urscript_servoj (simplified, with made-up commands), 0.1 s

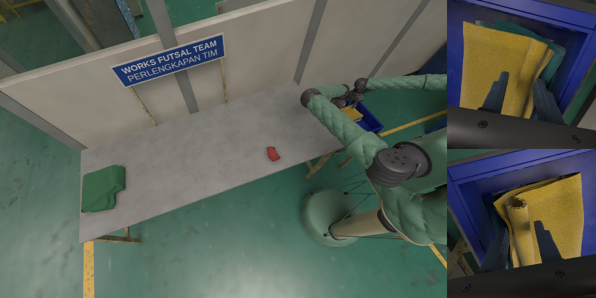R joints 61 52 -89 95 78 -78 -46, 701 -341 796, -21 0 -98, -98 0 21, 36. L joints 78 3 -115 76 97 -65 -18, 701 -188 795, -21 0 -98, 98 0 -21, 36. Torso joints 814. Base. Camera 0 905 2160, 46 -7 -88, -33 -94 -9
right: servoj([1.0699, 0.9146, -1.5571, 1.6572, 1.3617, -1.3625, -0.8034])
right: rq_move(172)
left: servoj([1.3696, 0.0527, -2.0075, 1.3247, 1.6862, -1.1422, -0.3207])
left: rq_move(171)
set_torso([0.814])
set_base([0.000, 0.000, 0.0000])

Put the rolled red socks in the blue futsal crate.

right: servoj([1.0792, 0.9423, -1.5457, 1.7107, 1.3074, -1.3283, -0.7696])
left: servoj([1.4192, 0.0568, -2.0340, 1.3828, 1.6307, -1.1028, -0.2479])
set_base([0.000, 0.000, 0.0004])
